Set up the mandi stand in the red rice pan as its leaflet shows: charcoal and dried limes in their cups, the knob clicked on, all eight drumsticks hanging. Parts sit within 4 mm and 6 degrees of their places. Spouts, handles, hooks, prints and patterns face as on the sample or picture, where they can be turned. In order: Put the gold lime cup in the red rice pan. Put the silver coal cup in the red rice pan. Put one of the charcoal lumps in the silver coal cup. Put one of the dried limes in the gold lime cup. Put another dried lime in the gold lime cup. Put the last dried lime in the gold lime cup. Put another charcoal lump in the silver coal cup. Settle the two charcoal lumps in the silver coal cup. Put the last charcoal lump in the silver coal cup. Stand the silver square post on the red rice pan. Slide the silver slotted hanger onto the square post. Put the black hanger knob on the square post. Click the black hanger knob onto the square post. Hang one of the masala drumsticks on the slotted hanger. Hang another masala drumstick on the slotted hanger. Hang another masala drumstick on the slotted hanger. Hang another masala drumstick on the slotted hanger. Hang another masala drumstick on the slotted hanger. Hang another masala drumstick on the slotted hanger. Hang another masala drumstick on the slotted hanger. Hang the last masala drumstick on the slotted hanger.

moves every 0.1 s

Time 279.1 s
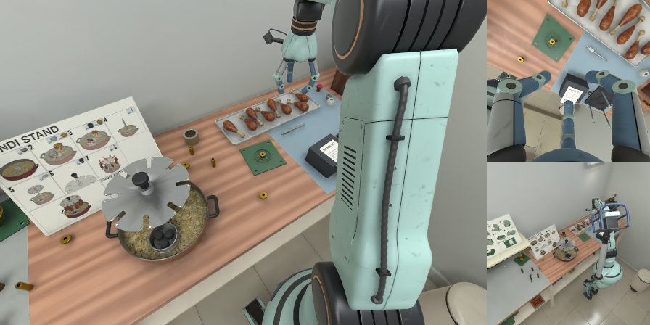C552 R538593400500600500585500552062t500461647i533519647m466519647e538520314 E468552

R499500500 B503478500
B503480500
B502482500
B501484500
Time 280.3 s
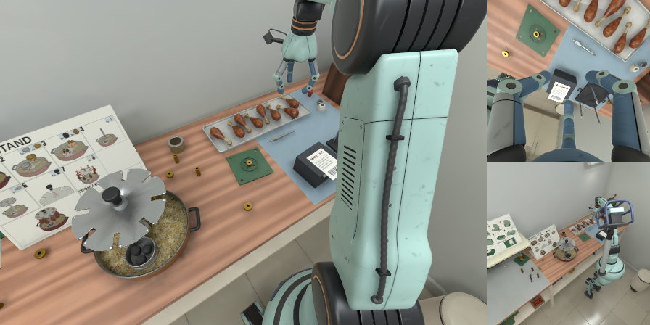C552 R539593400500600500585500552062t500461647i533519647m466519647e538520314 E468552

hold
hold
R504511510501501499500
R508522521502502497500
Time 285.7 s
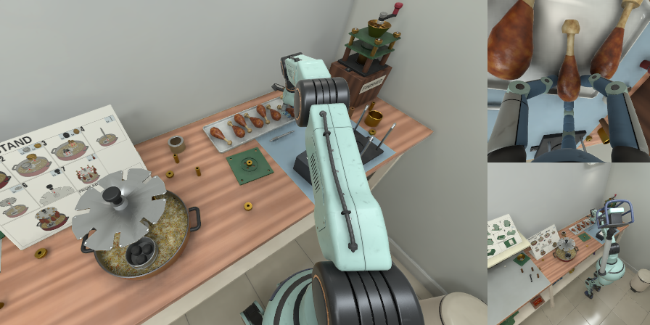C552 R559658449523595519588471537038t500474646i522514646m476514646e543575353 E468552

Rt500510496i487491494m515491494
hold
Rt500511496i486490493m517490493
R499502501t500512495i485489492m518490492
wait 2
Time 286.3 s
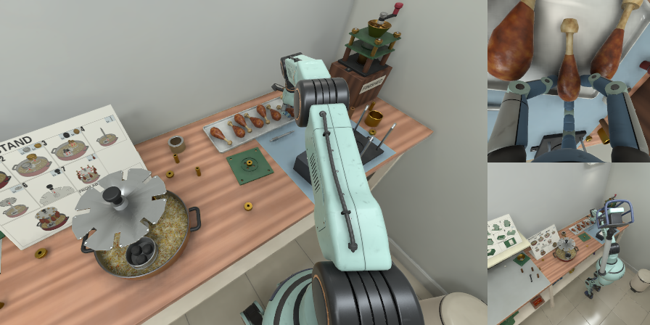C552 R559658449523595519588471537037t500474646i523513646m478514646e543575353 E468552

R500498500t500511496i486492494m513491494
R500495499t500512496i484491493m515490494
R497487498500499502500
R492479497500497504500t500513495m515491493
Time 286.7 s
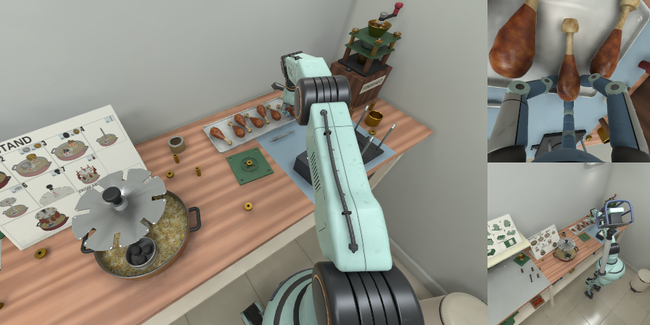C552 R558656448522596519589473538037t500474646i522513646m477513646e543573352 E468552

R485475493499495508500i484490493m516491493
R478473490498493511500
R473476487498491513500
R469479484498490515500
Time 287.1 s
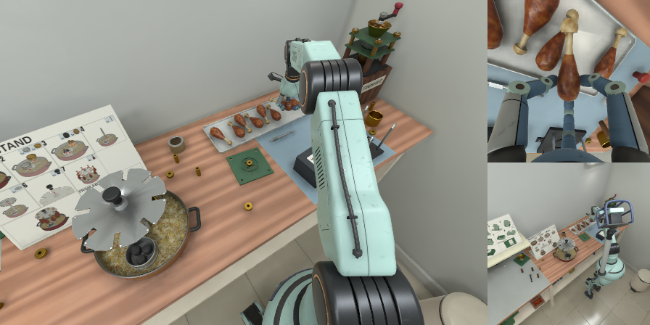C552 R549645444505598519587487547037t500474646i523513646m477513646e543561348 E468552

R467483481498490515500
R464487479498490515500
R462491476498489515500
R459494473497489515500
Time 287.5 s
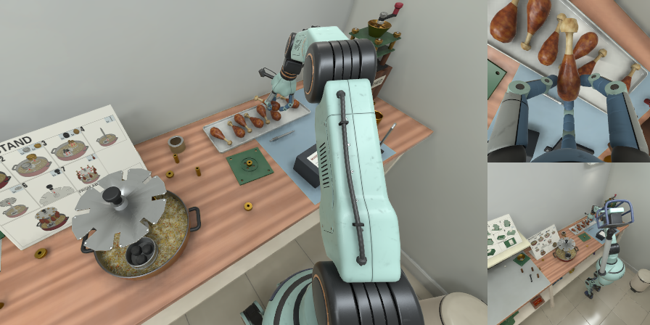C552 R532639435480597515579506561037t500474646i523513646m477513646e542551343 E468552

R460497472497490514500
R459499470498490514500
R459501469498490513500
R459502469498490513500
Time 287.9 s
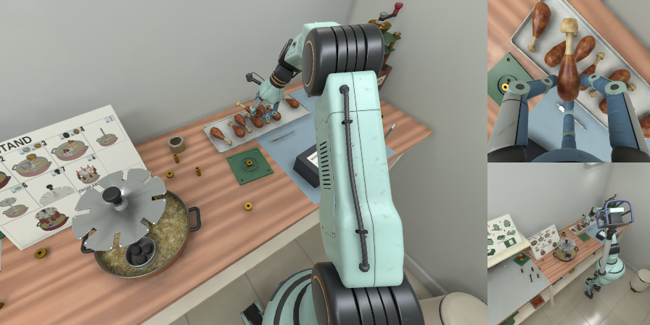C552 R514638422460591508566523572037t500474646i523513646m477513646e538544339 E468552

R460502470498490513500
R459503469497490513500i484490492m515490492
R460502468497490512500
R460501467497489513500
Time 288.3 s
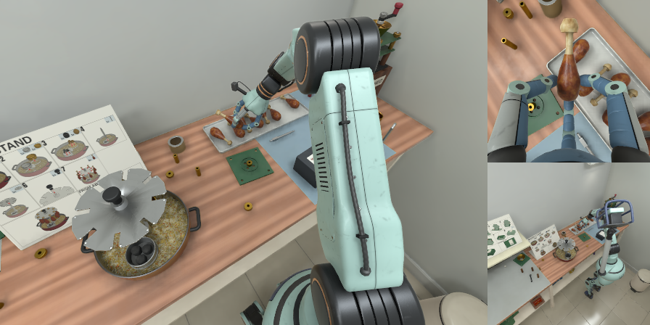C552 R497639410445583499551535579037t500474646i523513646m478513646e534541336 E468552

R462499468498490513500
R462498469498490513500
R461497468497490513500
R461496468497490513500
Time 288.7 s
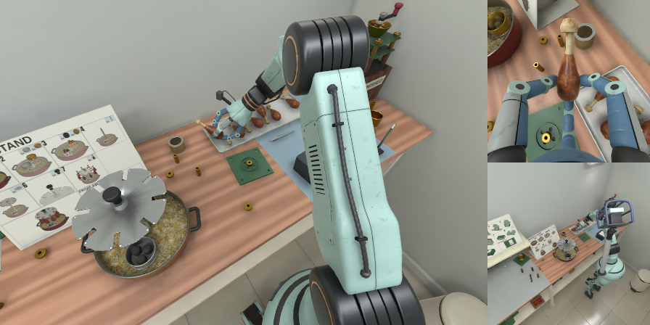C552 R477638394429569486528546584037t500474646i523513646m477513646e529541335 E468552

R462496468498490513500
R461496467498489514500
R462496467498489514500
R462496468498490514500
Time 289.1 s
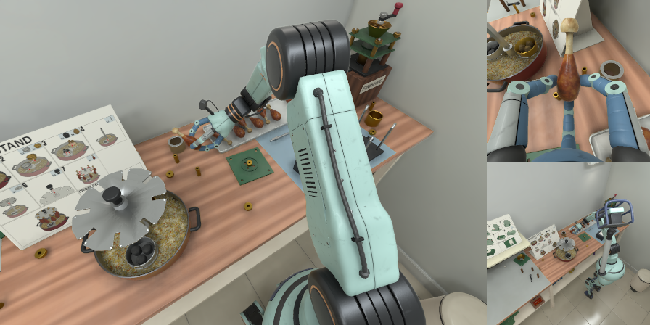C552 R460635379420554472505551586037t500474646i523513646m477513646e523543335 E468552

R461496468498490514500
R462497468498491514500
R466498470499492513500
R469498473499492512500
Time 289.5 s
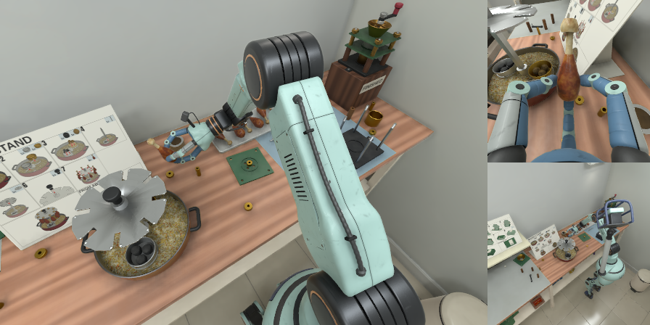C552 R443633365416536460482552584037t500474646i523513646m477513646e515547335 E468552

R473499475499493510500
R477500478499494508500
R482501482499496506500
R487502485500497505500
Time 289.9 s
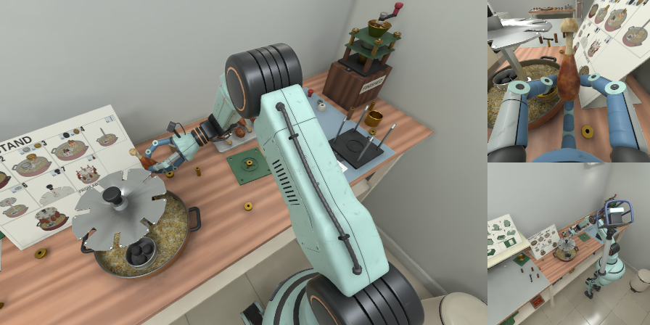C552 R432633355416525452468550581037t500474646i523513646m477513646e508551335 E468552

R492501488
R496501492500499501500
R498501496
hold
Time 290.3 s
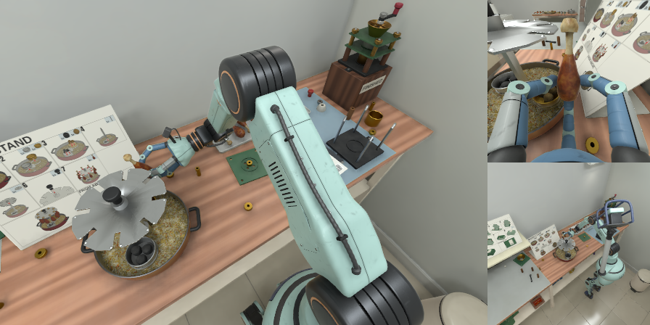C552 R430634351417523450465548580037t500474646i523513646m477513646e506552334 E468552

Rt500514494m514490493
hold
hold
R500499495500500501500
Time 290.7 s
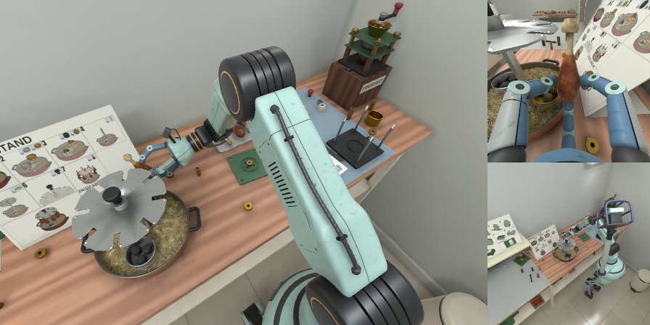C552 R430634351417523450465548580036t500474646i522513646m477513646e506552334 E468552

R499499489
R499499487499500501500
R499499487
R501499487
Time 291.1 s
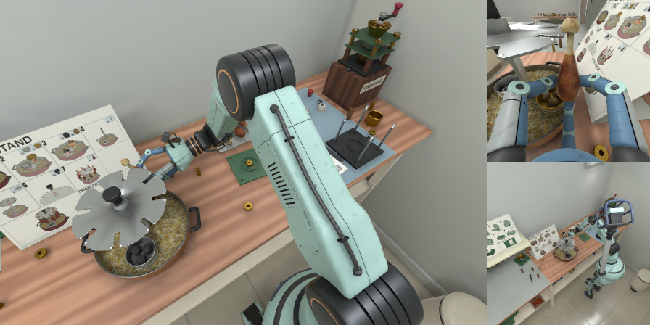C552 R429633346416521450464548580036t500474646i522513646m477513646e505550332 E468552

R503500486
R503501487
R502501488
R502501490i485489492m515490493
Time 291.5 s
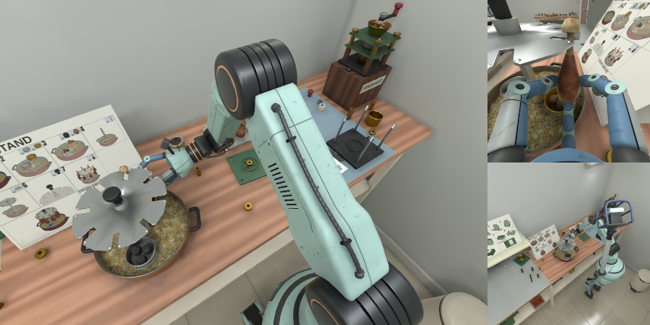C552 R430633340416521450464548580036t500474646i522513646m477513646e505547330 E468552

R502502493
R501504496
R500505499
R500503500
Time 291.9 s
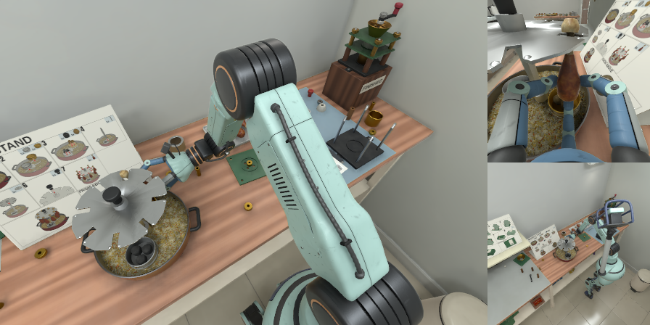C552 R431635338416521450464548580036t500474646i522513646m477513646e505548330 E468552

hold
hold
R500500500
Rt500507497i493494497m508495497
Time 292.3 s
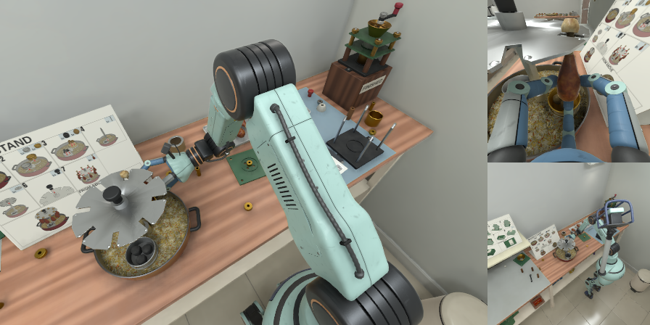C552 R431635338416521450464548580037t500474646i522513646m477513646e505548330 E468552

Rt500501500i499500500m501500500
Rt500498500i502501500m498501500
Rt500496500i503502500m496502500
Rt500494500i506503500m495503500
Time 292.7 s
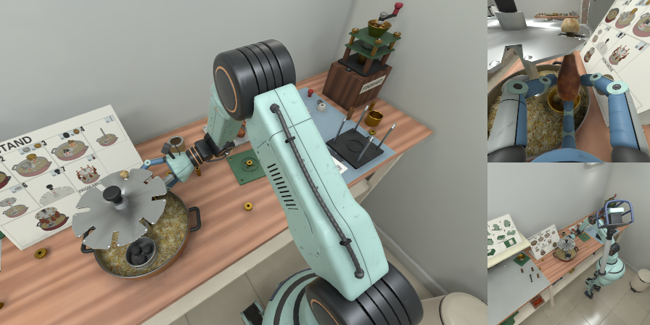C552 R431635338416521450464548580043t500470646i525515646m474514646e505548330 E468552

Rt500494500i506503500m495503500
Rt500497500i504502500
hold
hold
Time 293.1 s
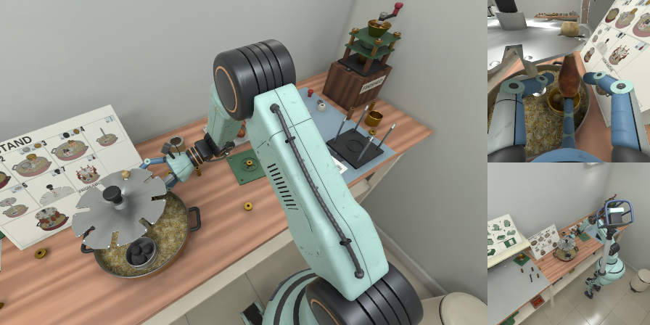C552 R431635338416521450464548580053t500466646i530517646m470517646e505548330 E468552

hold
hold
hold
hold
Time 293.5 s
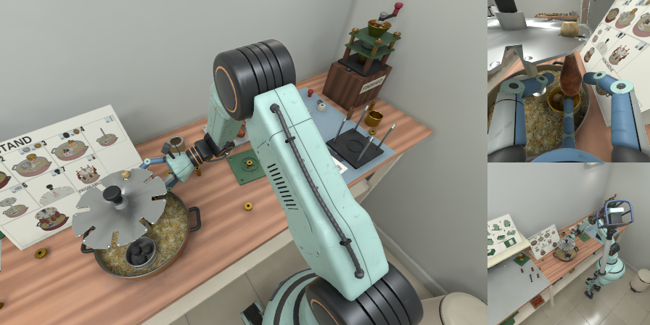C552 R431635338416521450464548580053t500466646i530517646m470517646e505548330 E468552

hold
hold
hold
hold
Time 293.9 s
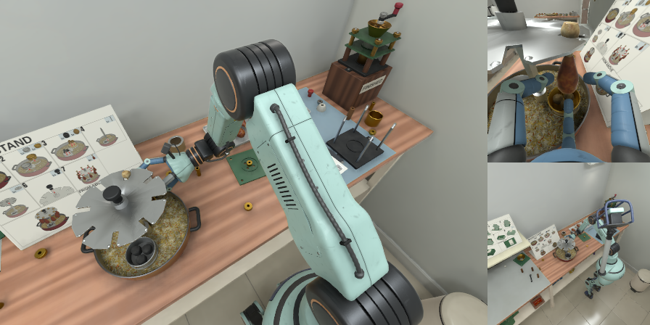C552 R431635338416521450464548580053t500466646i530517646m470517646e505548330 E468552

hold
hold
hold
hold
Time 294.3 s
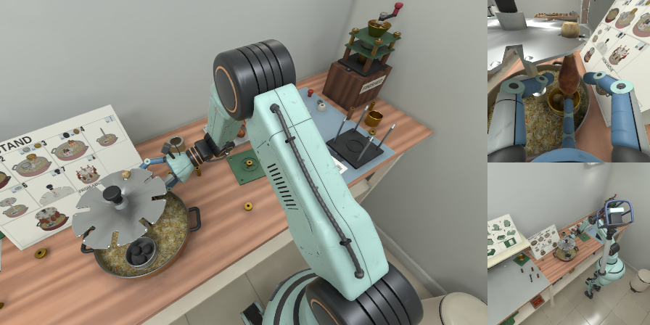C552 R431635338416521450464548580053t500466646i530517646m470517646e505548330 E468552

hold
hold
R506498503t500496500i504502500m497502500
R512494507t500495500m496503500
R519488512
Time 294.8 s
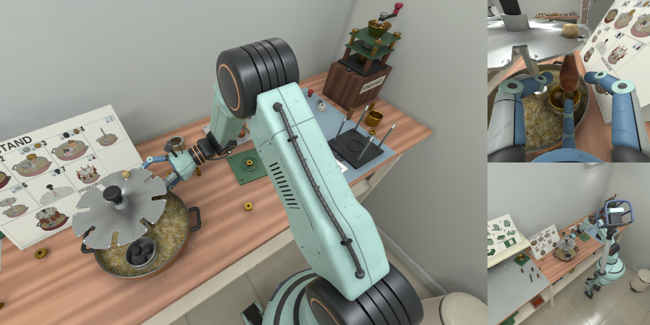C552 R433634339416521450464548580057t500464646i531518646m469518646e507547331 E468552

R523484516
R520492519502500496500
R516504524504501492500
R511514530506501488500
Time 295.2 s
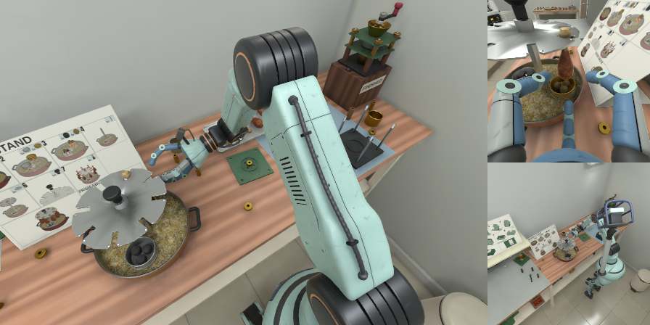C552 R442631348417528451468548582062t500461646i534519646m466520646e513544332 E468552

R509520534507501485500
R511517537507502484500
R513510540508503483500
R515500543508503483500
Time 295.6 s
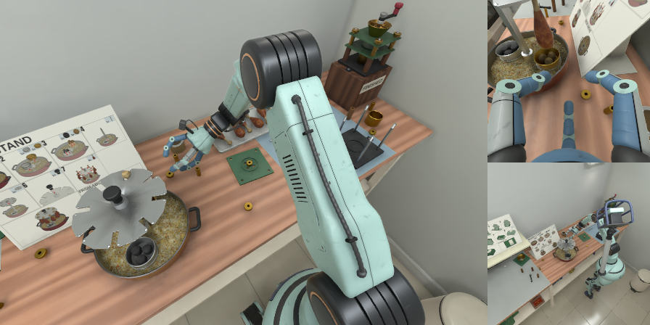C552 R448639365426551457481545587063t500461646i534519646m466520646e515545334 E468552

R517494546508503483500
R518494546508502483500
R518496545508502483500
R517502543508503483500
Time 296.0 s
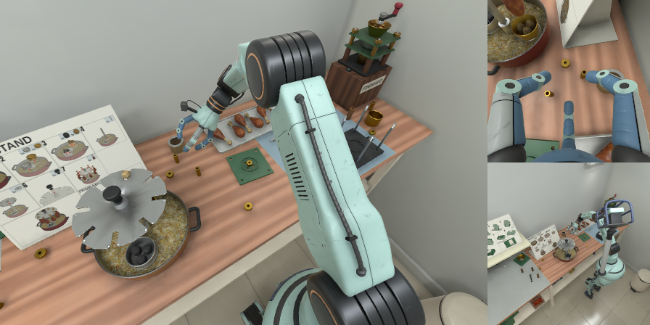C552 R456637385441573467495538592063t500461646i534519646m466520646e517546335 E468552

R516507541508503483500
R515510539508503483500
R515510537508503483500
R514508533508502485500
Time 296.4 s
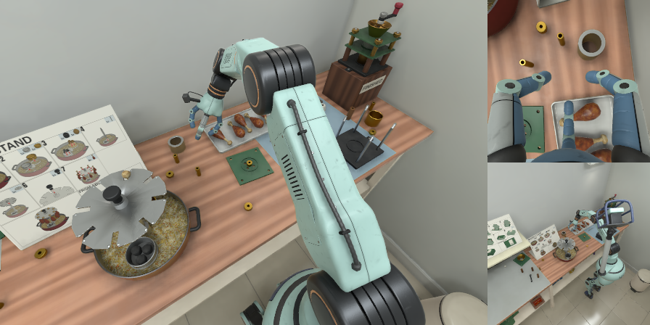C552 R464641403460589479508527596063t500461646i534519646m466520646e515554339 E468552

R513506531508502486500
R512506526507502487500
R510507522505502489500
R507508517504502491500
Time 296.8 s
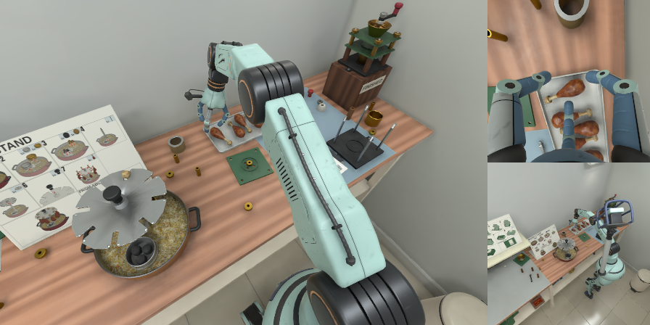C552 R471644416478597489516515598063t500461646i534519646m466520646e513563343 E468552

R505510513504501493500
R502510507503500496500
R500509503
hold
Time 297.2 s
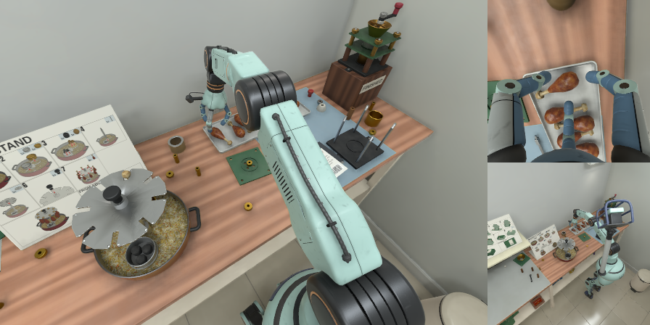C552 R472648419485599493517510598063t500461646i534519646m466520646e511568345 E468552

R500502500
hold
hold
hold
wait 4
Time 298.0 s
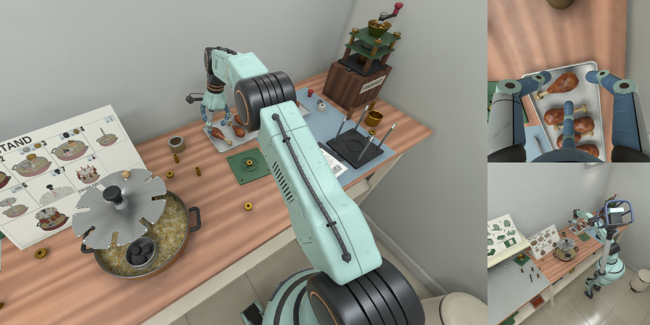C552 R472648419485599493517510598063t500461646i534519646m466520646e511568345 E468552

R504506502500501499500
R507512504
R504517503
R499518500
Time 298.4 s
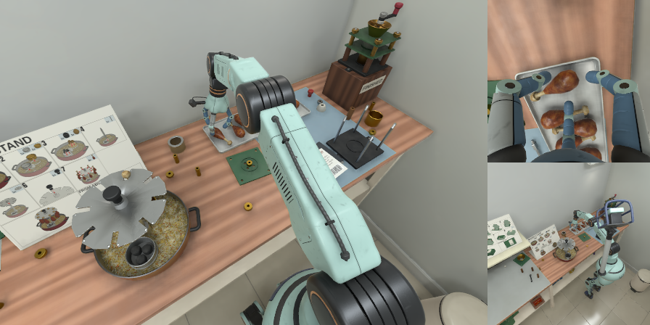C552 R474654420485599493518510598063t500461646i534519646m466520646e512571346 E468552

R498517499
R498513499
hold
hold
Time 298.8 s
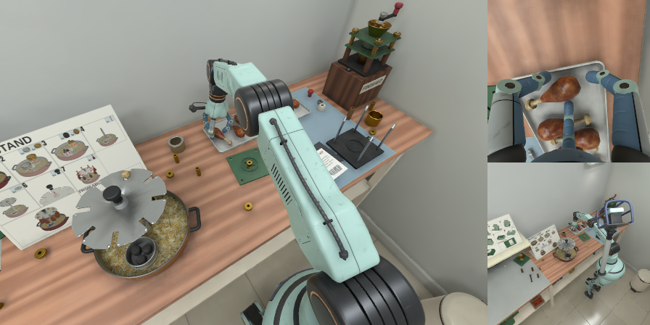C552 R473658420485599493518510598063t500461646i534519646m466520646e511573346 E468552

R500500500
hold
Rt500504500i496498500m504498500
hold
Rt500504500i496498500m504498500
Rt500504500i496498500m504498500
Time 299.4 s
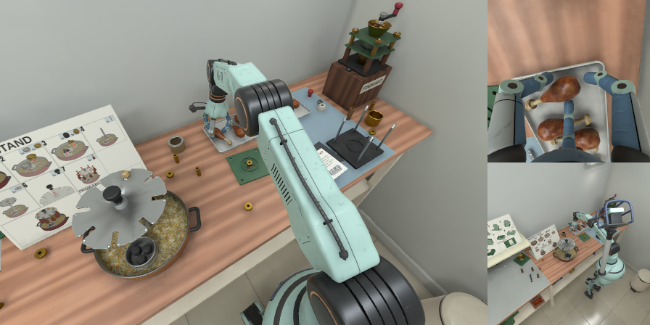C552 R473658420485599493518510598055t500465646i530517646m469518646e511573346 E468552

Rt500504500i496498500m504498500
Rt500504500i496498500m504498500
Rt500504500i496498500m503498500
Rt500504500i496498500m503498500
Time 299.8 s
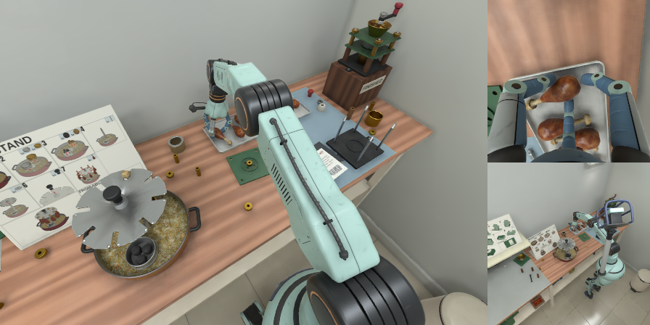C552 R473658420485599493518510598045t500469646i526515646m473516646e511573346 E468552

Rt500504500i496498500m503498500
Rt500504500i496498500m503498500
Rt500499500i496498500m499500500
Rt500502499i498498499m502498499
Rt500508497i492495496m510494496
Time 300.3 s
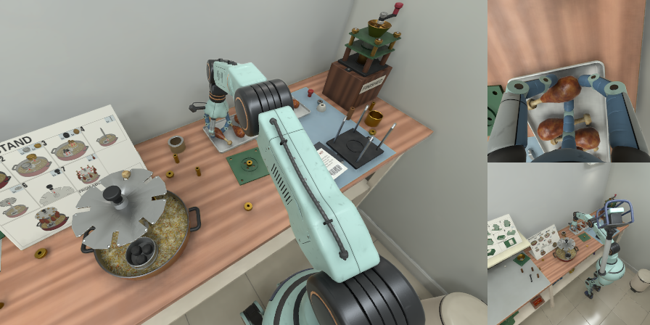C552 R473658420485599493518510598040t500471646i522513647m474515647e511573346 E468552

Rt500513496i487492494m516491494
Rt500515495i484491492m518489492
hold
Rt500508497i490494496m511493496
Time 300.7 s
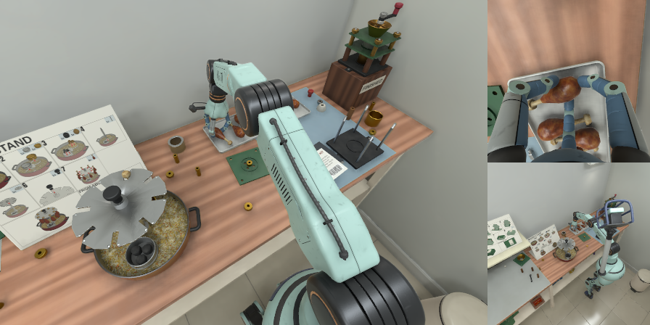C552 R473658420485599493518510598036t500474646i521512646m477514646e511573346 E468552

hold
Rt500508497
hold
R500497500
R501494499499500500500
R501489494497502500500
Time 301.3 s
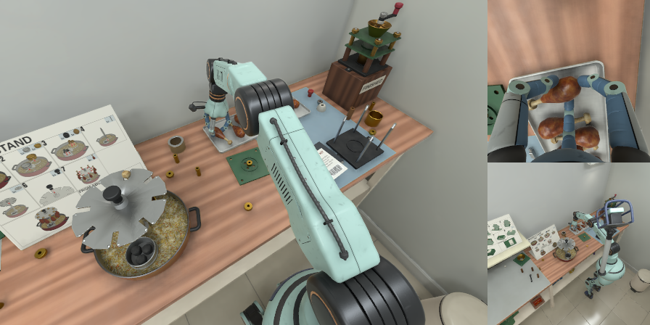C552 R473657420485599492518510598036t500474646i521512646m477514646e511573346 E468552

R501484487495504499500
R501482478492507498500
R502483470489510497500t500510496i488494494m512491494
R503485466487511496500t500512496i486493494m514490494
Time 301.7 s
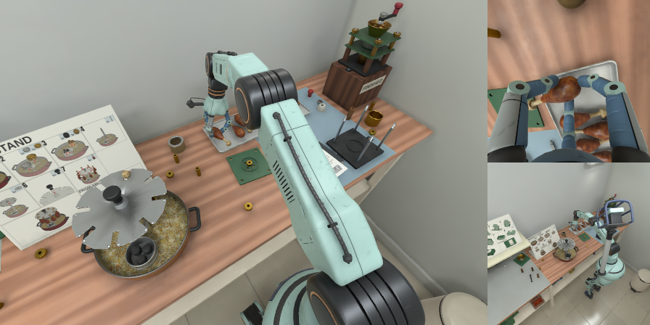C552 R474650411486598483529520594036t500474646i521512646m477514646e512565343 E468552

R505487463486512496500t500513495i484492493m516489493
R507489463486512496500i485492493
R508489464485512496500
R511490465485512496500
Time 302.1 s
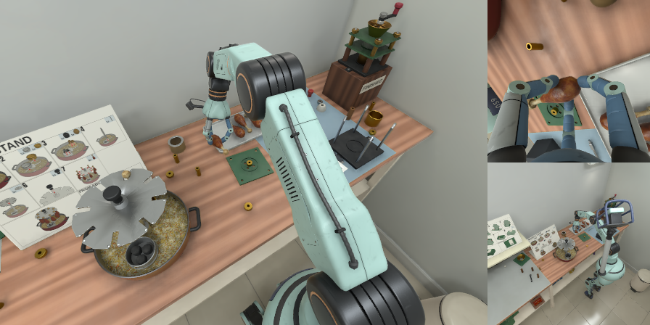C552 R476645394487593465547537580035t500474646i520512645m476514646e513556340 E468552

R515492466485511495500
R519493465485510494500
R520494464485510494500
R517495462484510494500
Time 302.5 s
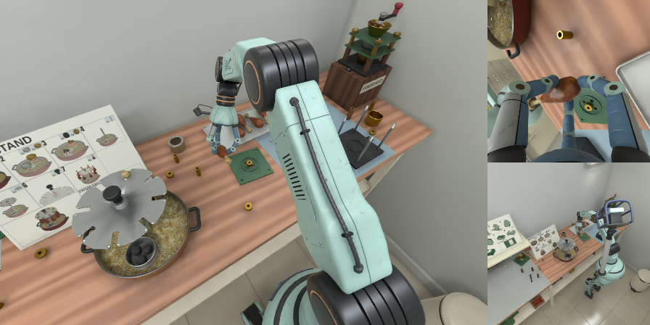C552 R484641378487584448562548562035t500474646i520512645m477514646e516549337 E468552

R513496459484509493500
R507496456485509493500
R501497453485510494500
R496497450485511494500
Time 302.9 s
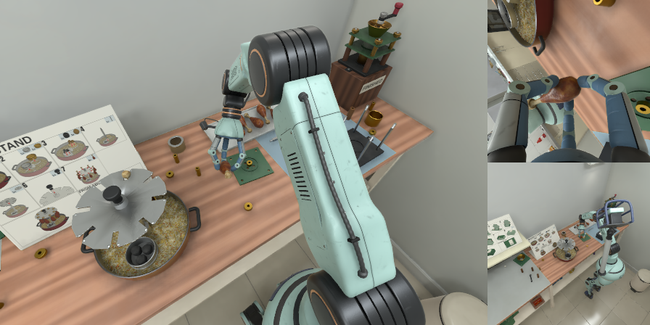C552 R487639358485572432575553540035t500474646i520512645m477514646e518543333 E468552

R493497450486511494500
R490497448486511495500
R488497449486511495500
R486497448486512494500
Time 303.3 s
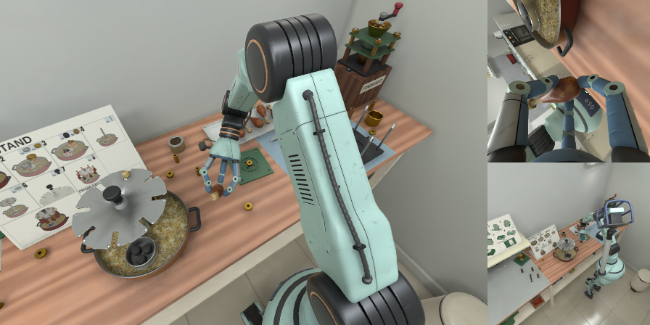C552 R482638335478558422584553515035t500474646i520512645m477514646e516538328 E468552

R486496449487512495500
R485497449488512495500
R484497450488512495500
R483497450488512495500
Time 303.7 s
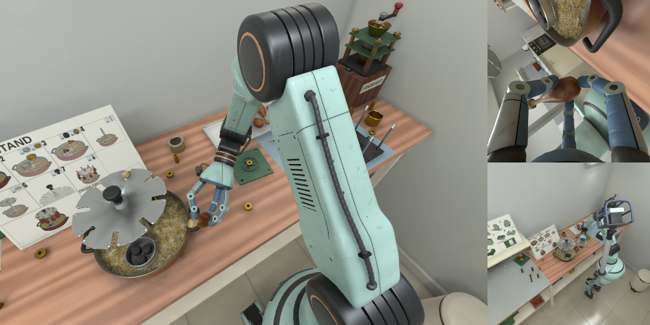C552 R475636312467545417588546490035t500474646i520512645m477514646e514534323 E468552

R482497450489513496500i486491494
R481497450489513496500
R480497451489513496500
R478498452489513496500
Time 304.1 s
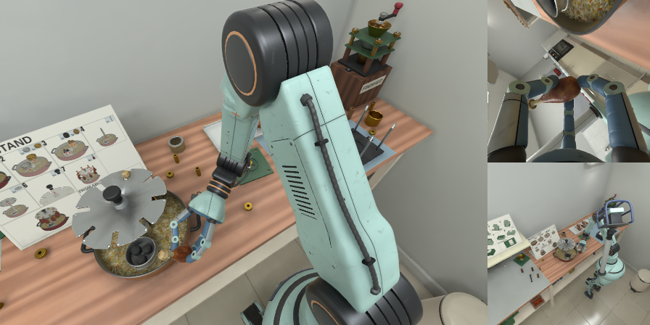C552 R466634290453533418586537466035t500474646i521512646m477514646e509531318 E468552

R476498453490513497500
R470499460491514500500
R464500471493514504500
R466502497499510508500
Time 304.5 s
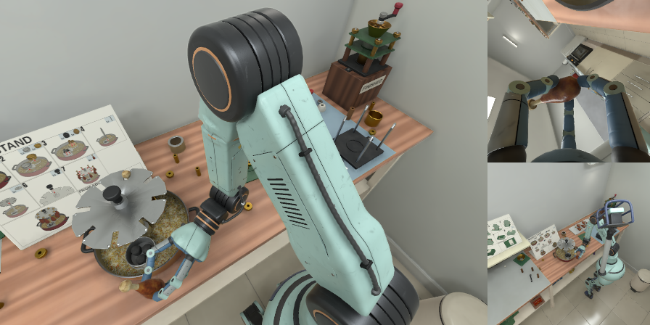C552 R452633273438522425577531445035t500474646i521511646m477514646e500533313 E468552

R471504522504506511500
R478503534507503511500
R484502532507502510500
R487501520504503507500
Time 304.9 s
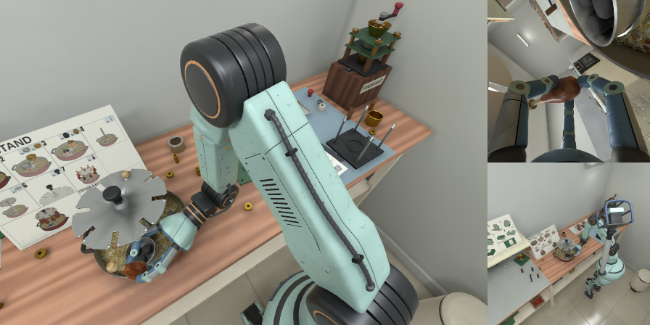C552 R442634285431518430568547444035t500474646i521511646m477514646e498538317 E468552

R490500508500505505500
R493499500499504503500
R497500495498503501500
hold
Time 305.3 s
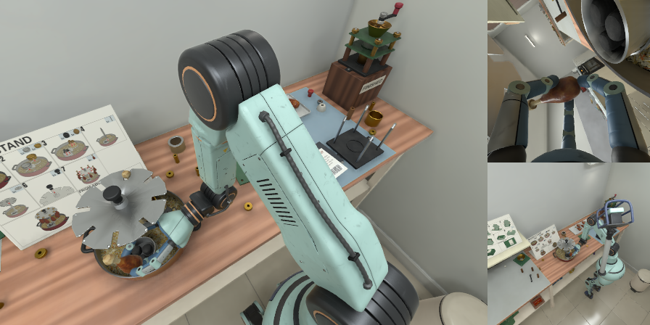C552 R439634286426514434563549440035t500474646i521511646m477514646e496540317 E468552

hold
R500499500
hold
hold
